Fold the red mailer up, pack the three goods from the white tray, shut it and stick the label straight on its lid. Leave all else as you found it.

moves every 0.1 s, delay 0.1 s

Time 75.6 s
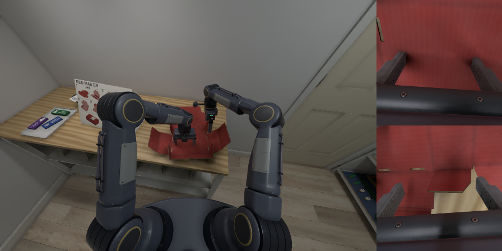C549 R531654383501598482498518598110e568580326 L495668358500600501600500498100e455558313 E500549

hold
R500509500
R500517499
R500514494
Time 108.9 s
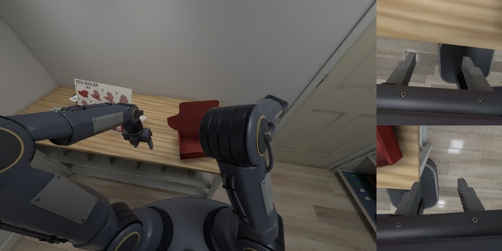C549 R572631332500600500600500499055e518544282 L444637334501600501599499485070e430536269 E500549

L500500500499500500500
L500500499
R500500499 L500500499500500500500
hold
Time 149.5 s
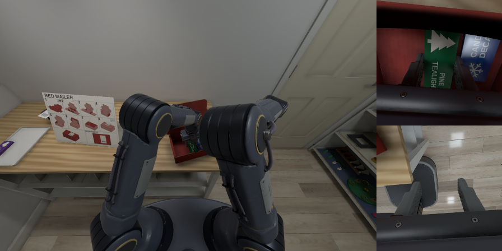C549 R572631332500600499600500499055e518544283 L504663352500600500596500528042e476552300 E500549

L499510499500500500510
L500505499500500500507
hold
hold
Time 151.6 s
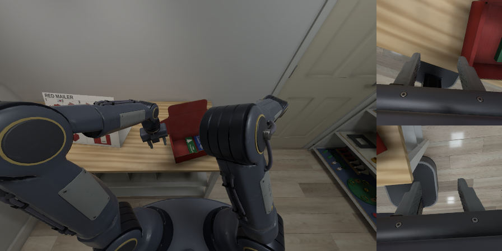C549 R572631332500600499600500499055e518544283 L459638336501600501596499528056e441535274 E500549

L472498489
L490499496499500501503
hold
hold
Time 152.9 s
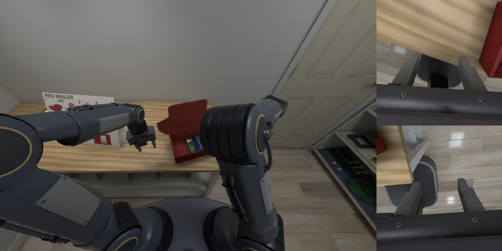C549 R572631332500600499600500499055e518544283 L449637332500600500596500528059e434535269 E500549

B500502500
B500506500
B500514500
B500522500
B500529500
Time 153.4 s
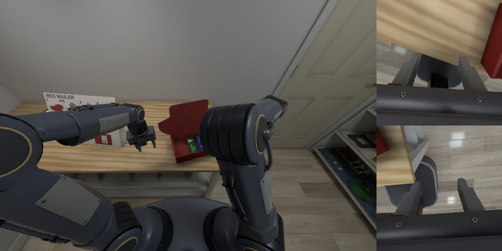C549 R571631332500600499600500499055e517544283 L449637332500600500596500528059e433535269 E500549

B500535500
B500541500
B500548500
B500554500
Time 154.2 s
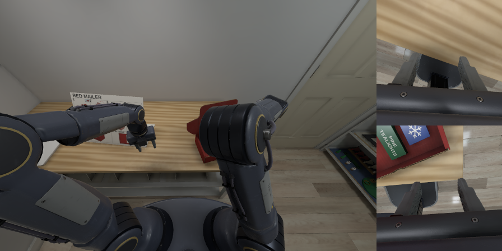C549 R572631332500600499600500499055e518544283 L449637332500600500596500528059e433535269 E500549

B500569500
B500571500
B500573500
B500571500
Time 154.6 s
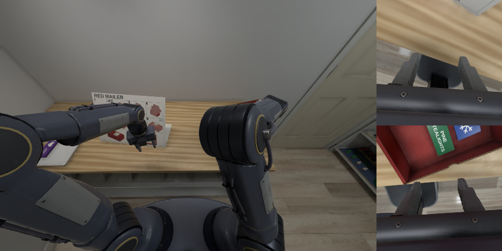C549 R572631332500600499600500499055e517544283 L449637332500600500596500528059e433535269 E500549

B500571500
B500568500
B500565500
B500563500
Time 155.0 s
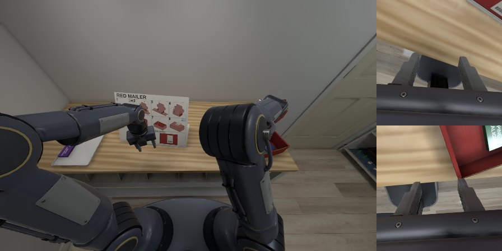C549 R572631332501600499600499499055e518544283 L449637332500600500596500528059e434535269 E500549

B500558500
B500553500
B500547500
B500541500
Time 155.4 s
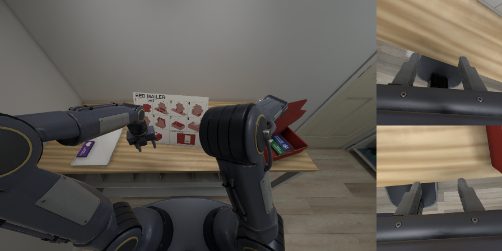C549 R572631332501600499600499499055e518544283 L449637332500600500596500528059e434535269 E500549

B500535500
B500529500
B500521500
B500514500
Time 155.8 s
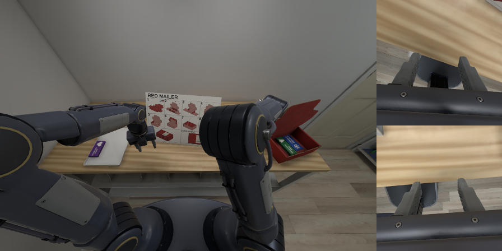C549 R572631332501600499600499499055e519544283 L449637332500600500596500528059e434535269 E500549

B500506500
hold
hold
L479499505500502500500
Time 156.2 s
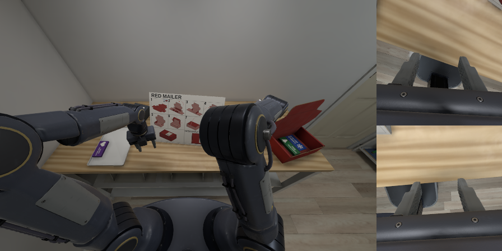C549 R572631332500600499600500499055e518544283 L449637332500600500596500528059e434535269 E500549

L457499511500504500500
L448500513500505500500
L450500513500505500500
L451500512500505500500
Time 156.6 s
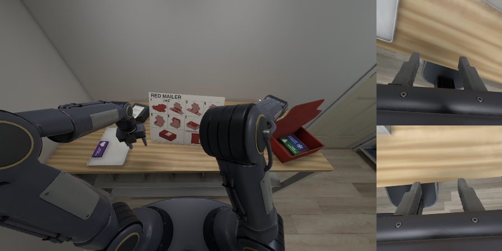C549 R572631332500600499600500499055e518544283 L435637336500600500597500523059e431536271 E500549

L450500511501505501500
L449501510501506501500
L449501509500506500500
L448503508500505500500
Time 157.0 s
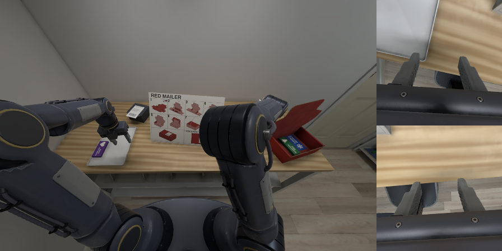C549 R572631332500600500600500499055e518544283 L413637342500600500599500515059e428538277 E500549

L449504506501505501500
L450504504501505501500
L450504504500505501500
L449506504500505501500
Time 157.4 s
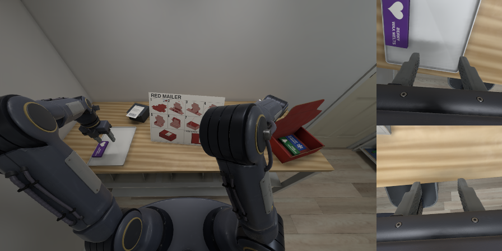C549 R572631332500600500600500499055e518544283 L390639345500600500600500508059e424542285 E500549

L452509503501505500500
L464523501501504500500
L481534500
L493525500e496512515
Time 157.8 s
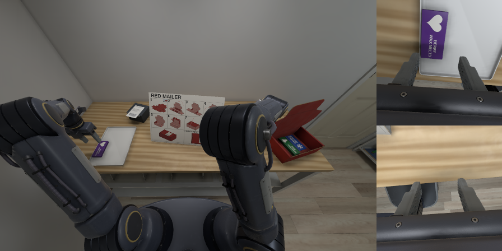C549 R572631332500600500600500499055e518544283 L371645347501600500600499500059e416550294 E500549

L499508500500500501500
hold
hold
hold
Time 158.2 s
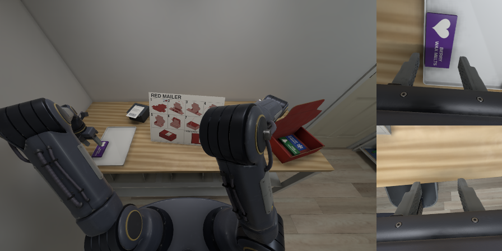C549 R572631332500600499600500499055e518544283 L369652347500600500600500500059e415553298 E500549

hold
L501499499500500500460
L501499499500500500460
L501499499500500500460
L500499499500500500460
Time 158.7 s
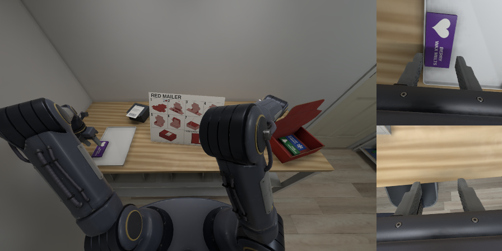C549 R572631332500600499600500499055e518544283 L369652347500600500600500500042e415553298 E500549

L500499499500500500465
L501499499
hold
hold
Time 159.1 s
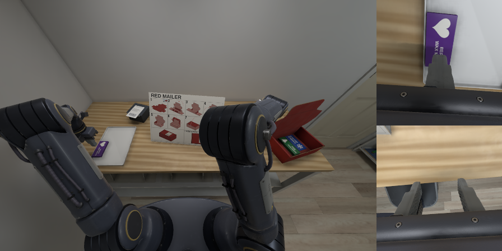C549 R572631332500600499600500499055e518544283 L369652347500600500600500500000e415553298 E500549

L500503500
L500512502
L500519504
L500520505
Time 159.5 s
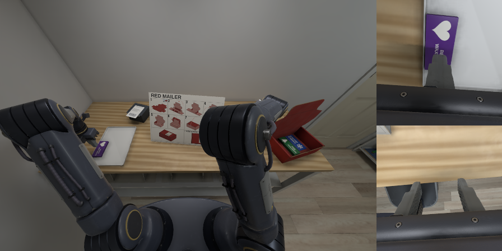C549 R572631332500600499600500499055e518544283 L368656348500600500600500500000e414555299 E500549

L501517503
L501512501
L501508500
L500507499
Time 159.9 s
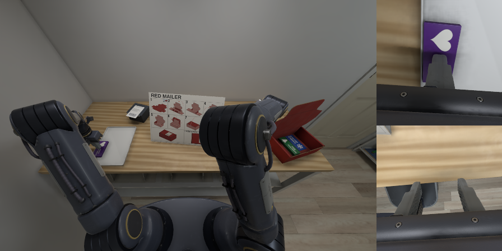C549 R572631332500600499600500499055e518544283 L368663349500600500600500500000e413558303 E500549

L500506499
hold
L502502499
L505502499
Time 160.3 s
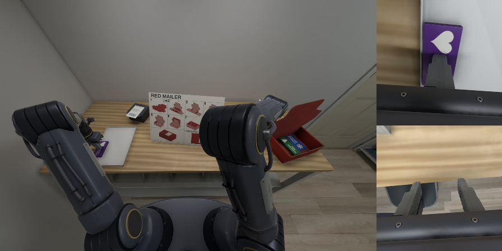C549 R572631332500600500600500499055e518544283 L368664349500600500600500500000e412559304 E500549

L508502499
L508502499
L508502498
L507502498
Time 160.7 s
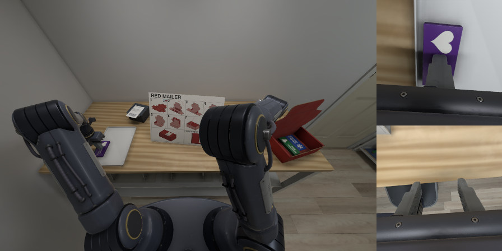C549 R572631332500600499600500499055e518544283 L370664350500600500600500500000e413559304 E500549

L506502499
hold
L503499499
L502495498
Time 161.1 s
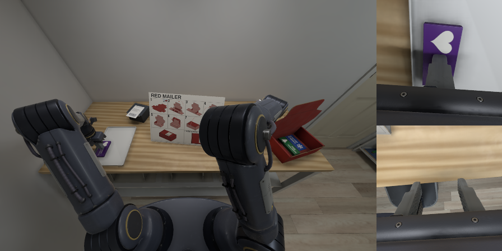C549 R572631332500600499600500499055e518544283 L372664350500600500600500500000e414558303 E500549

L501488498500500500533
L500481499
L500477500500500500540
L499476500500500500540
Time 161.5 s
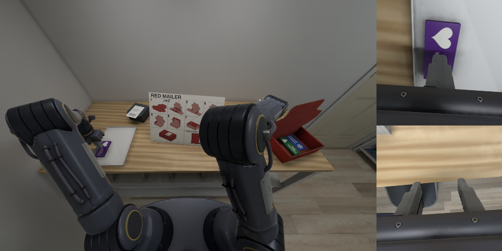C549 R572631332500600499600500499055e518544283 L372659349500600500600500500000e415556301 E500549

L499481499500500500540
L500490499500500500540
L501497499500500500540
L501500499500500500528
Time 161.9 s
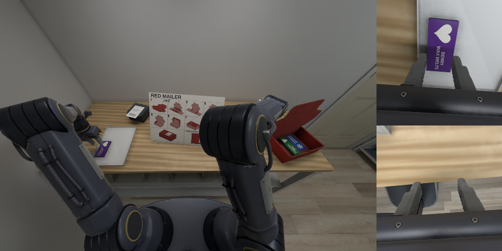C549 R572631332500600499600500499055e518544283 L372653349500600500600500500045e416553299 E500549

hold
hold
hold
L503514499500500500494
L505528500
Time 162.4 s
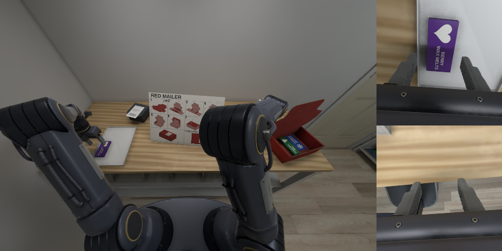C549 R572631332500600499600500499055e518544283 L372653349500600500600500500066e416553299 E500549

L504526500
L501517499
L500513498
L501512499
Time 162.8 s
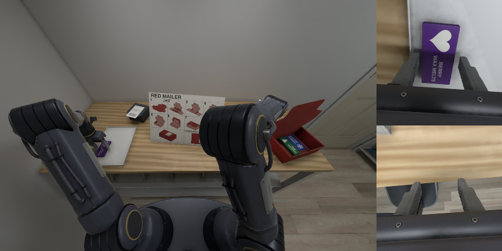C549 R572631332500600499600500499055e518544283 L373663349500600500600500500060e414557303 E500549

L501507499
hold
hold
hold
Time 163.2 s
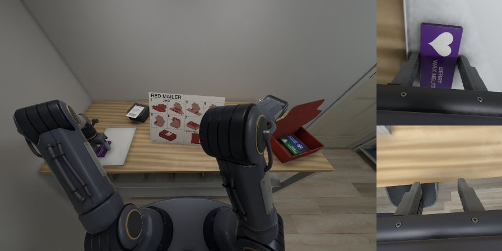C549 R572631332500600499600500499055e518544283 L373667349500600500600500500060e414559304 E500549

L501499500501501500495
hold
L500499499500500500495
hold
hold
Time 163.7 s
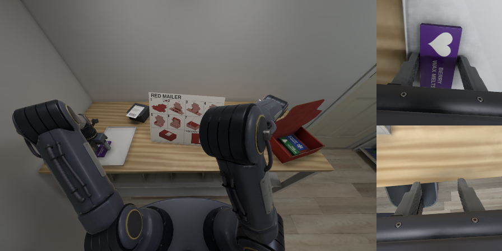C549 R572631332500600499600500499055e518544283 L373667349500600500600500499060e413559304 E500549

L501499499500500501495
hold
L501499500500500500495
L501499499500500500495
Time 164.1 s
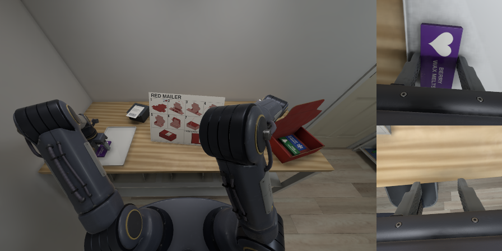C549 R572631332500600499600500499055e518544283 L373667349500600500600500499052e414559304 E500549

L501499499
L501499499500500500495
L501499499500500500504
L501497499
L500487499
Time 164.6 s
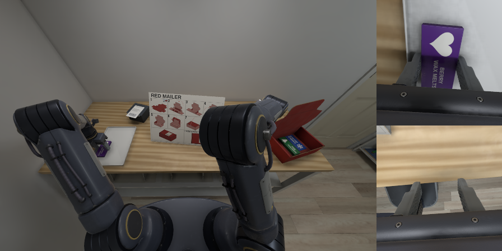C549 R572631332500600499600500499055e518544283 L373667349500600500600500499051e414559304 E500549

L500475500
L501469500
L501472499
L500483499
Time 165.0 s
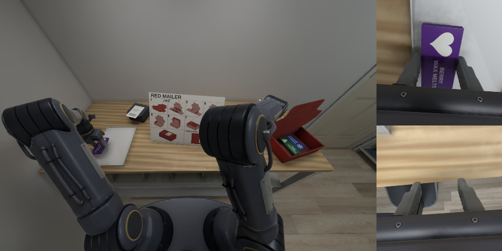C549 R572631332500600499600500499055e518544283 L373657350499600500600501499051e415555300 E500549

L500493499
hold
L501499499
L502496499
L504478498
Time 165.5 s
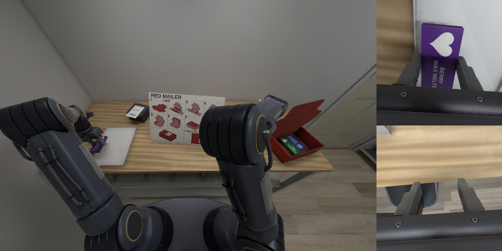C549 R572631332500600499600500499055e518544283 L373654349500600500600500499051e416554299 E500549

L508462497e511485486
L523466493
L540481489
L547493487
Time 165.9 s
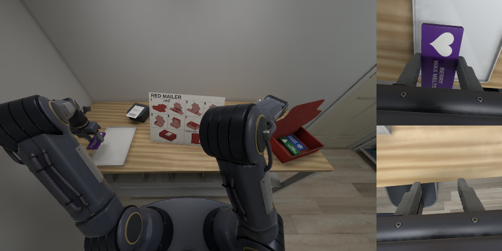C549 R572631332500600499600500499055e518544283 L378643348500600500600500499051e420548293 E500549

L549496487
L550497487
L550498488
L549499490
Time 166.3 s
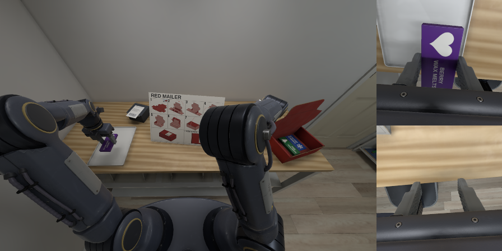C549 R572631332500600499600500499055e518544283 L398641343499600500600501499051e426540282 E500549

L550499492
L551498493
L552498494500500499500
L550499496
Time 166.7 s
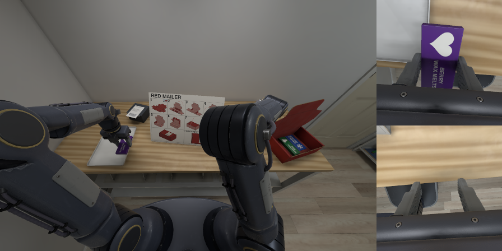C549 R572631332500600499600500499055e518544283 L420641339499600500600501499051e429537275 E500549

L550499497
L552499496
L548499496
L529500497e513499503
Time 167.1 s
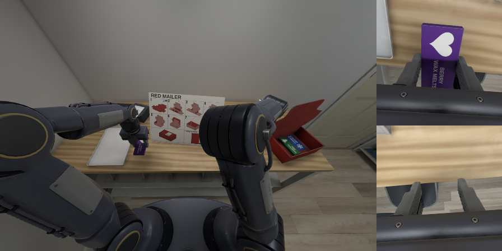C549 R572631332500600499600500499055e518544283 L442641337500600500600500500051e434536274 E500549

hold
hold
hold
hold
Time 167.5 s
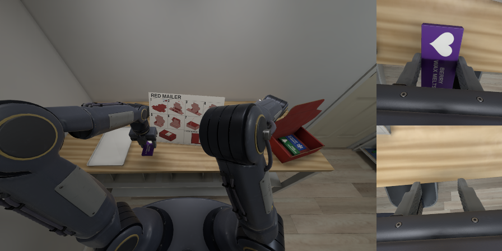C549 R572631332500600499600500499055e518544283 L449641337500600500600500500051e437536275 E500549

hold
B500499500
B499495501
B498489503
B497482504
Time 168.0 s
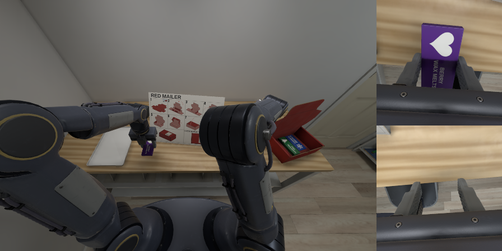C549 R572631332500600499600500499055e518544283 L449641337500600500600500499051e437536275 E500549

B496476505
B495471506
B495466508
B494461509
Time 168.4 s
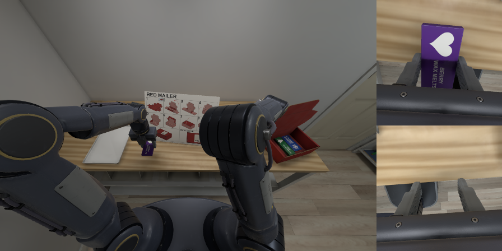C549 R572631332501600499600499499055e518544283 L449641337500600500600500499051e437536275 E500549

B493454510
L502498499 B492450511
B492447512
B492443513
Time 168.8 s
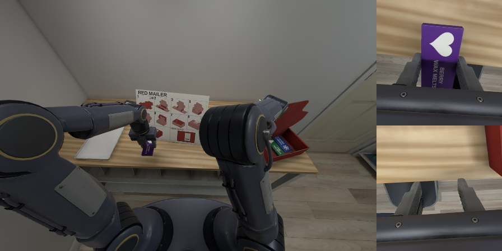C549 R572631332500600499600500499055e518544283 L449641337500600500600500499051e437536275 E500549

B491438513
B490435514
B489433515
B489431515
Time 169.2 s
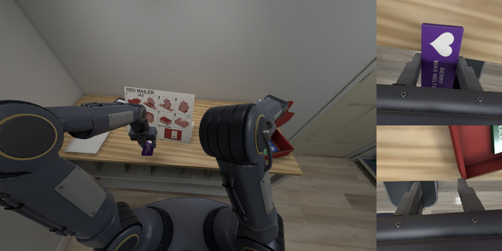C549 R572631332500600499600500499055e518544283 L449641337500600500600500499051e437536275 E500549

B489429515
B490430515
B490428516
B489428516
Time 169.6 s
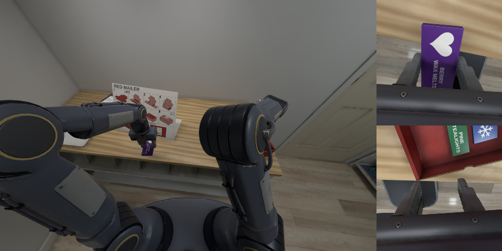C549 R572631332500600499600500499055e518544283 L449641337500600500600500499051e437536275 E500549

B489428516
B489428516
B490429516
B490432515
